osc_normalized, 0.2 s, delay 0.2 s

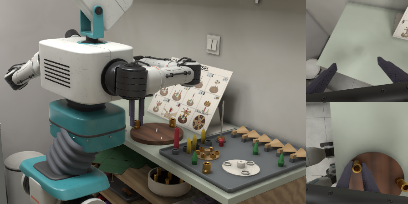R 363 121 44, 0 1 -100, 96 -26 0, 28. L 371 474 159, 47 17 -87, 34 -94 0, 128. Base. Camera -683 -1168 618, 64 72 -28, 75 -66 2

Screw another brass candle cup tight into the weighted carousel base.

[0.000, 0.000, 0.000, -0.008, 0.005, -0.640, 0.60, 0.000, 0.000, 0.000, 0.000, 0.000, 0.000, -1.00, 0.000, 0.000, 0.000]
